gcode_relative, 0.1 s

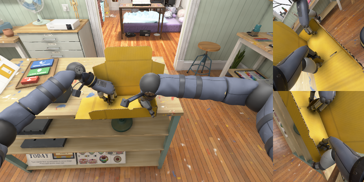R 521 -65 33, -10 -33 -94, 89 39 -23, 61, tips 15 9 125, 21 85 125, 4 85 125, -13 85 122, -28 90 108. L 597 132 19, 12 -1 -99, -2 100 -1, 0, tips 16 -42 122, 21 -53 125, 4 -52 124, -12 -51 122, -27 -50 109. Base. Head -1 42. Camera 130 -3 504, 75 -1 -67, -2 -100 0

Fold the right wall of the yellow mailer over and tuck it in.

T1 G91 G1 X-0.3 Y-1.2 Z-0.1 A0.7 B-0.8 C1.3 S65.7
T1 M100 (ring) 0.0 1.6 0.0
T1 M100 (little) -0.4 2.1 0.1
